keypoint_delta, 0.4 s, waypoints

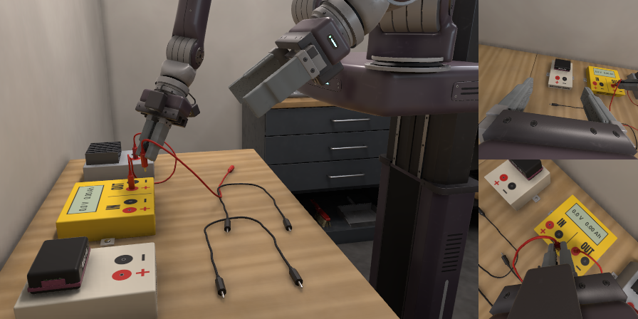R -183 232 773, -32 83 -46, -91 -13 39, 11. L 12 78 507, -79 60 -15, -18 1 98, 94. Base. Camera 1215, 0 30 95, 100 0 0

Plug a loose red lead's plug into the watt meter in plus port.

R496543453468455461491463459 L500500499500501501500501501 B500500500
